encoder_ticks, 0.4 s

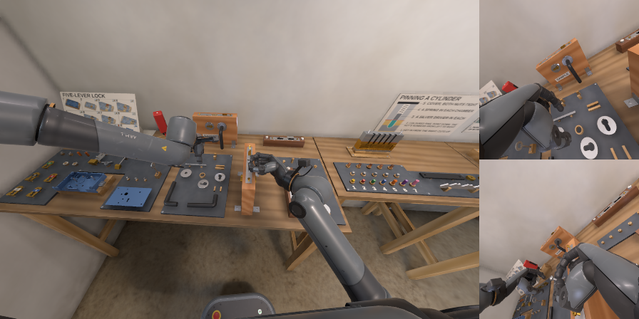R joints -10 25 -19 136 36 -39 88, 503 -64 218, 23 97 -6, 93 -23 -27, 0, tips 17 37 108, 24 51 109, 6 44 69, -13 41 61. L joints 110 59 -124 116 53 -48 106, 608 120 164, 0 0 -100, -99 -12 0, 25, tips 17 -18 123, 26 -75 125, 6 -44 74, -13 -40 67. Torso joints 704. Base. Camera 131 -6 612, 70 -5 -71, -7 -100 0
1932,2332,1834,3598,2462,1600,3045,0,17,37,108,24,51,109,6,44,69,-13,41,61,3304,2714,634,3370,2656,1497,3249,25,17,-18,123,26,-75,125,6,-44,74,-13,-40,67,704,0,0,2048

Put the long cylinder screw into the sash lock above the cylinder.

1920,2337,1833,3589,2483,1635,3024,0,18,40,107,24,48,107,6,44,69,-13,42,60,3304,2714,634,3370,2656,1497,3249,26,17,-18,123,26,-75,125,6,-44,75,-13,-40,67,704,0,0,2048
